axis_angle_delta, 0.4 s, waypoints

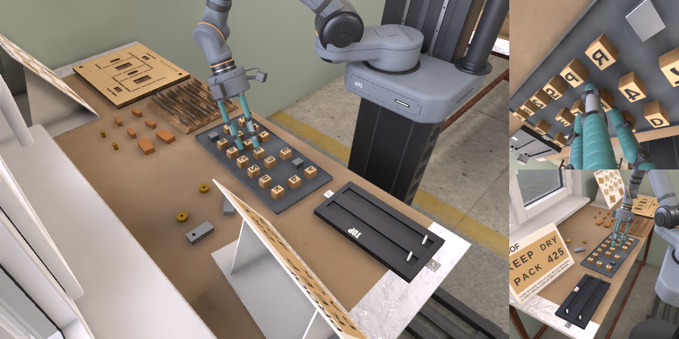R 435 -165 833, 4 47 -88, -8 -88 -47, 42. Base. Camera 948 442 1474, -48 -55 -69, -74 68 -3

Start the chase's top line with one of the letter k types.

position: 0.0 0.0 0.0; gripper: 3.0
base: 0.0 0.0 0.0
